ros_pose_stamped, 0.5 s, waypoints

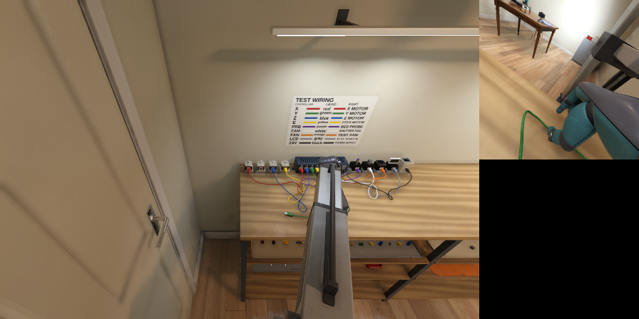R 465 -458 912, -4 -20 -98, -98 21 -1, 13, tips 15 25 122, 15 70 123, 6 37 87, -9 32 78, -18 32 70. Base. Camera 35 144 1704, 74 -23 -64, -30 -95 0
pose: {position: {x: 0.4648, y: -0.4580, z: 0.9117}, orientation: {x: 0.624, y: -0.775, z: 0.067, w: 0.079}}
gripper: {position: 0.0132}
thumb: {thumb_x: 0.0153, thumb_y: 0.0252, thumb_z: 0.1216}
index: {index_x: 0.0151, index_y: 0.0702, index_z: 0.1231}
middle: {middle_x: 0.0059, middle_y: 0.0367, middle_z: 0.0870}
ring: {ring_x: -0.0085, ring_y: 0.0317, ring_z: 0.0784}
little: {little_x: -0.0179, little_y: 0.0323, little_z: 0.0700}
base: {forward: 0.0000, left: 0.0000, turn_left: 0.000}

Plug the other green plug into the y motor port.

pose: {position: {x: 0.4768, y: -0.4588, z: 0.9290}, orientation: {x: 0.794, y: -0.599, z: 0.083, w: 0.061}}
gripper: {position: 0.0131}
thumb: {thumb_x: 0.0152, thumb_y: 0.0249, thumb_z: 0.1226}
index: {index_x: 0.0152, index_y: 0.0702, index_z: 0.1230}
middle: {middle_x: 0.0058, middle_y: 0.0364, middle_z: 0.0864}
ring: {ring_x: -0.0085, ring_y: 0.0316, ring_z: 0.0778}
little: {little_x: -0.0176, little_y: 0.0323, little_z: 0.0707}
